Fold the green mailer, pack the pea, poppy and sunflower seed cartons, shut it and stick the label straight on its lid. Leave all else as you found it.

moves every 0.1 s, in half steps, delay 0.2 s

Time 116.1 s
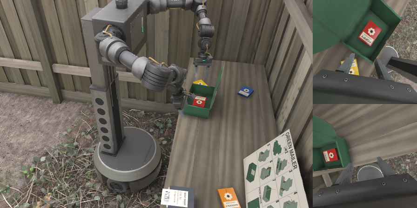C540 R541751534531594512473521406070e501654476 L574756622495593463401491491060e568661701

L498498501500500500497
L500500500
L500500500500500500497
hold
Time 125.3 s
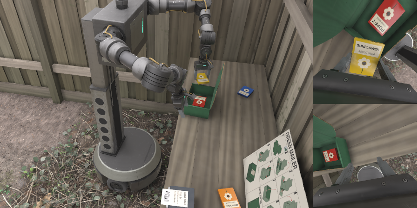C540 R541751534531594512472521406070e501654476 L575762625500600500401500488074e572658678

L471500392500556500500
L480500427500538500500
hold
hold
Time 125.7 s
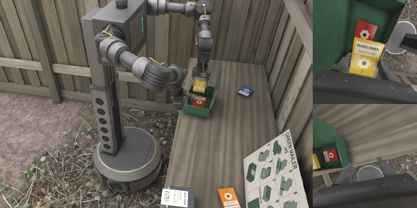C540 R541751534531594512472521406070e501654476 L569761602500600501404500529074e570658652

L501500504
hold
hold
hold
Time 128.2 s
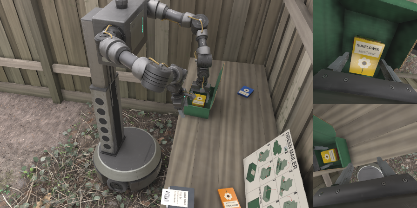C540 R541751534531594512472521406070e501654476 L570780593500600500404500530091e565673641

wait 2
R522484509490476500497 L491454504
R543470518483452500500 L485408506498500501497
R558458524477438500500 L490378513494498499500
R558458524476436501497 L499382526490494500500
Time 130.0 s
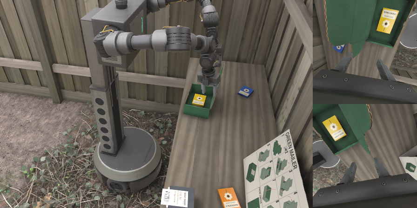C540 R575730547515599498588486454052e525631513 L594730622519598498406518529073e569634677

L500498497500500500497
L494498495
L497500500500500500497
L501502502500500500500
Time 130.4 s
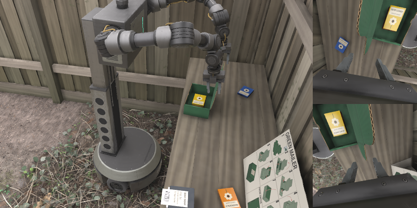C540 R580730549513599496595486471046e527631519 L604730625513599496405514529067e570636678

L502502503500500500497
L500500500
R500502500 L498498497500500500497
hold
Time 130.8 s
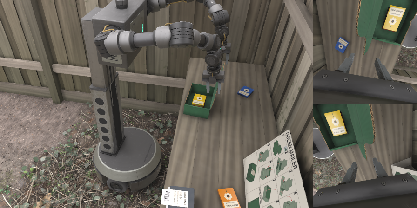C540 R580730549514599496595486471046e527631519 L603730625513599496405514529061e570636678

L499500498500500500497
hold
L501500502500500500497
hold
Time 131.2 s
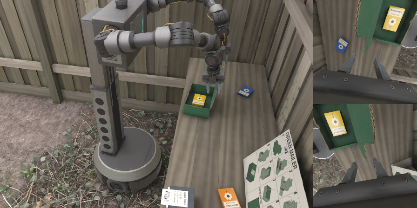C540 R580730549514599496595486471046e527631519 L603729625513599496405514529055e570636678

L498498501500500500497
R504510502501500504494 L501512494502500503488
R516532508504500512500 L508534487503500510500
R518552511505500514482e526558531 L510554483504500512488
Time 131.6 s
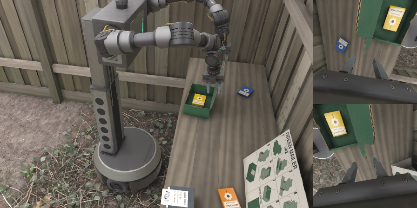C540 R580730549514599496595486471046e527631520 L603729625513599496405514529042e570636678

R512564509e519560516 L507562490502500509500
R498556504500500503488e511546504 L499556498502500503488
R490540503500500500500 L491538504500500500500
R490518503500500500484 L490518503499500498484
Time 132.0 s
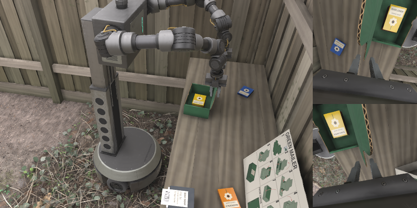C540 R583738551507600498595493471028e531639523 L605738622507600498405507529028e571642672

R494506502 L494506502
L499502498500500500500
hold
R492502503501506502500 L494502502501494502500
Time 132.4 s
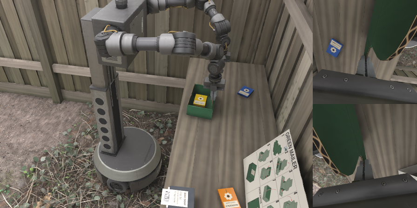C540 R581743551506600498595493471002e531644523 L603743623507600498405507530002e571646672

R477502510502514506500 L478502507502486506500
R465502514504530505500 L464502509500470507500
R462504516503548498500 L459504508498452501500e500502527
R464504519502564493500 L459504506496436498500e500506527
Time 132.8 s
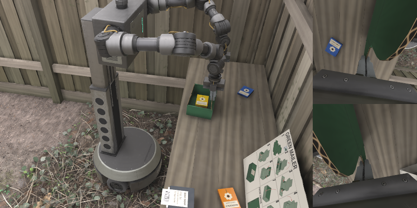C540 R580743551505600498594494467002e531643523 L602743623506600498403506525002e571646673

R468504521504574495500 L463504500494424499500e500510517
R475504524506580498500 L465504494494418502500e502518509
R482504526507582500500 L469504488494418502500
R484504529506584498500 L469504486494418502500
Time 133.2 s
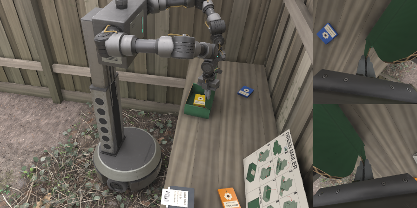C540 R573744554507600497574493433002e530645518 L595744625507600498401507486002e571647678

R485506534506582495500 L472504483493418500500
R486506535505580494500 L473504480492420499500
R489508536506578491500 L474506479490422497500
R488510534506574485500 L473508480487428492500
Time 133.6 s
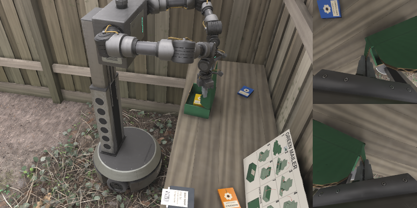C540 R570744559508600497527495404002e530650518 L589744622509600497424505436002e572651678

R487514532504566479500 L471510482485434486500
R483516528502552473500e506510518 L470514487483448480500
R481520524502540469500e508496527 L471518492484460475500e502520493
R476526518498526464500e511502534 L472522499483474470500e500522493
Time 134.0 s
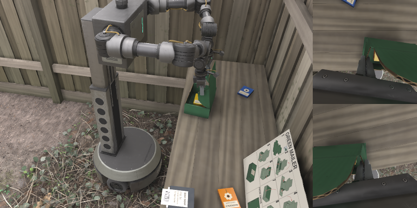C540 R568746566517598495477499403002e531654520 L584746618517598495464501407002e572655678

R472530513492514463500 L472526503485486466500e501520482
R474532509489502466500e512522553 L475528506489498466500e502516469
R476532505488496467500e516518571 L477528510494504465500e501518454
R484524502489494476500e511508562 L483520508496506475500e498516461
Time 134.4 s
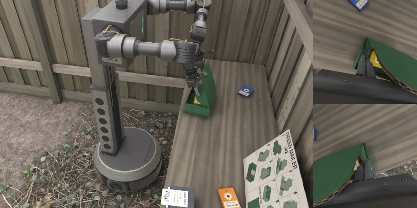C540 R564750570538592488459505409002e533655526 L578750618538592488483494402002e572660677

R490514500e508502537 L492510503499504488500
hold
hold
hold
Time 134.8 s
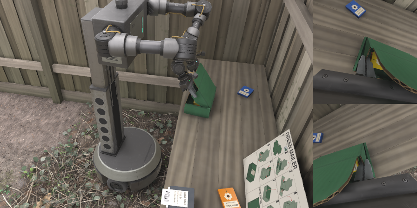C540 R560754570554583484462506408002e535657537 L575754619554583483479494402002e572663670

R500504497497496502520
R496502495495490504522
R492494496496488508500
R485484496499492516528
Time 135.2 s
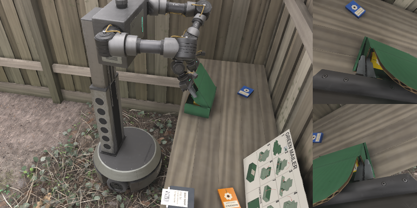C540 R560754570553583483464505407002e535656537 L575754619554583483479494402002e572663670

R476462491508498524500 L500500500
R465452484522504529507
R477460470538520517500
R493480460549538498505
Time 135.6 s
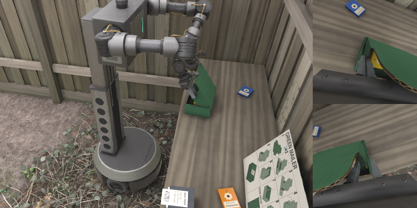C540 R557751570547587486468502405030e534652532 L575754619552584483479494402002e572663671

R505498456552550489500
R510502463554552489503
R513508478555550494500
R517510490559548498500e428560401
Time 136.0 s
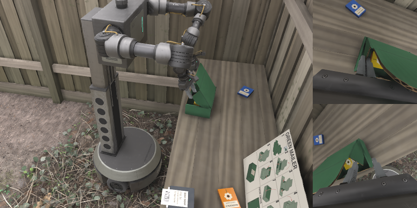C540 R555746563543590503449527418042e526652507 L575754619553583484479494402002e572663670

R519514498560548503500
R521514502561548504505
R521514502560546503500
R521514502561546502500
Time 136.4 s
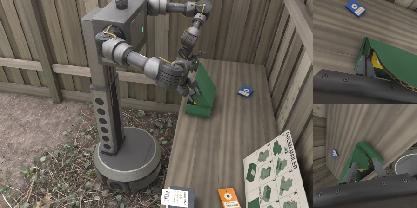C540 R558748560548585522427553456045e513663487 L575754619553583484479494402002e572663670

R522512499562546503500
R520512500560544503500e438568471
R514508499538530501500
R507504502517512500503
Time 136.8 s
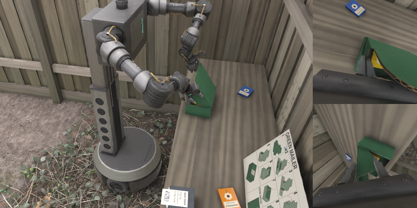C540 R563750560557572540419558510050e497681476 L575754619553583484479494402002e572663670

R502500503
hold
hold
L500500500499500498500
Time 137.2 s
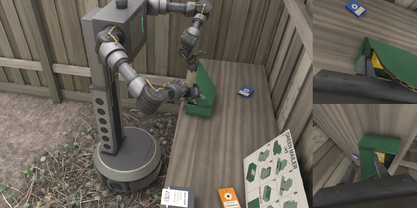C540 R564751559561567543421556525053e495683475 L575754619553583484479494402002e572663670

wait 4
R498498501
hold
hold
hold
R515506514505492496500
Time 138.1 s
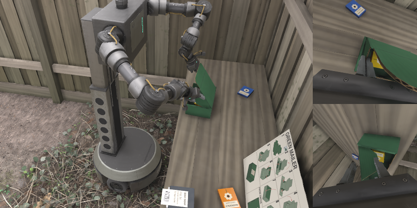C540 R564751560561567543421556525053e495683475 L575754619553583484479495402002e572663670

R530510527511486494504
R530512537517482492500
R517508540520484493496
R507506540521486494500
R505502544521486494483 L499498498
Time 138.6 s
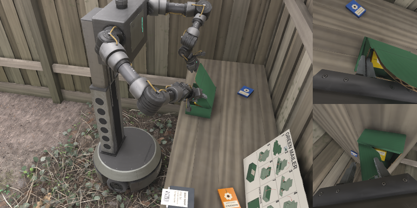C540 R569753565559561553421557522057e496688478 L575754619553583484479495402002e572663670

R511496542521486494500
R514496542521486494484
R518492534515490496500
R514494525509492498473
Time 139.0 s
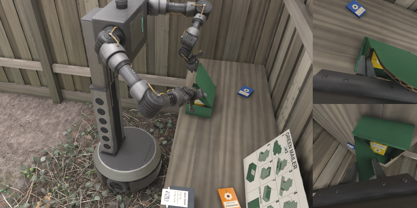C540 R570753571556552565421557522040e496692480 L575754619553583484480494402002e572663670

R514490515
R509496508
R506496505e511492504
R506496505
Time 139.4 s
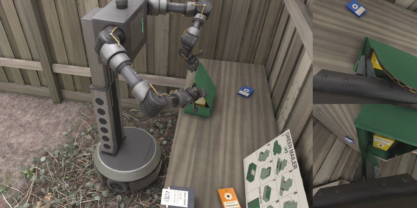C540 R573752576553546571421557522008e498694483 L575754620553583484479494402002e572663671

hold
hold
hold
L498500494500502497520
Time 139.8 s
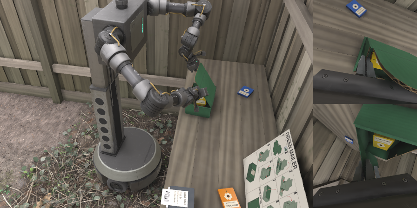C540 R574751576552546571420557522007e499693483 L575754620553583484480494402002e572663671

hold
hold
hold
hold
hold
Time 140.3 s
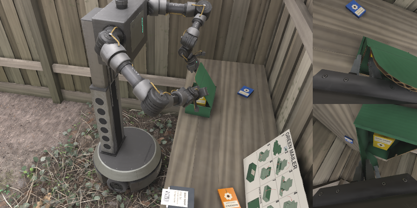C540 R574751576552547571420556522007e500693483 L575754619554583484479494402022e572663670

L498494504502502503500
L495486506506504505500
R500500500 L490464520512508519490
L482436539519512538500
L492408543515514546487
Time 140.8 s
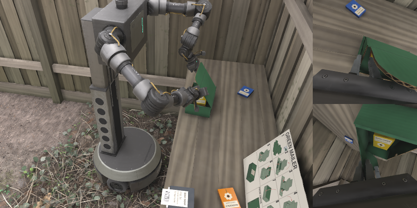C540 R574751576552546572420556522007e500693483 L574753620551585485477496403022e572659671

L518392527499510538500
L535394494483504528495
L537402460472500523500
L514428422472500526500e493476518
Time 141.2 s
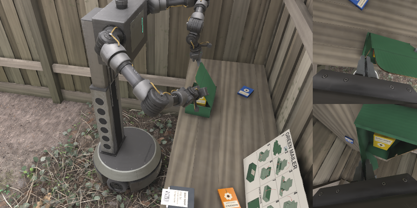C540 R574751576553546571420556522007e499693483 L574738626529595488471497404004e571647686

L484460389473502530500e505498474
L458488367476506531500e514520439
L447502360478506527500e516534425
L447504360477504520500e513536418
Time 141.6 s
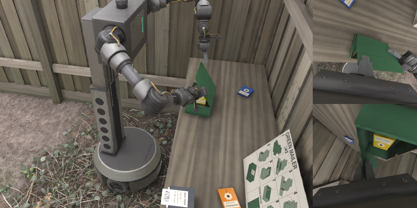C540 R574751576553547571420556522007e499693483 L577723613512595471473475407000e569641692

L448506364479504516500
R500500500500500497500 L452510393483502510500
R497500500499500496500 L459516446
R496502501500500493500 L466524491496500501500
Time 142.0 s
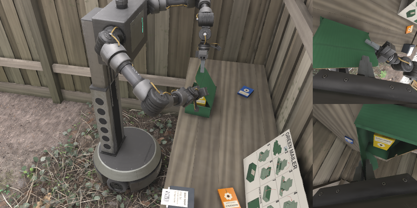C540 R574751576553547571420556522007e500693483 L567724586496590457475457413000e572648676

R494504502498500491500 L468528511
R494504505497500490500 L470534513
R494504502497500490500 L468542511
R494504502499500488500 L466552511
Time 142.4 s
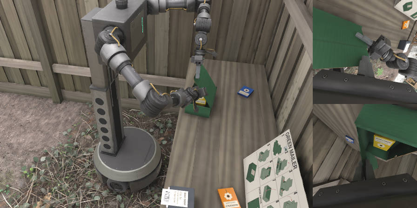C540 R574752576555545571423559522007e498694483 L560727579494588453476453415000e572653671

R494502502499500488500 L464560512500498497500
R492502503498500487500 L464566512499496496500
R492502503498500487500 L463568510498496494500e497546492
R494506502499502486500 L470566507498496491500e496550491
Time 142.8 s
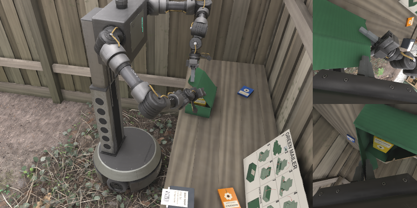C540 R572753577558543569427566520007e497697483 L553736581494588453476453415000e572660672

R496506501499502486500 L484562502499494488500e496550491
R497504500500502487500 L500560500499494488500e492554493
R497502502500502487500 L510556497499494488500e494544495
R495504504500500487500 L518550497498492487500e494542499
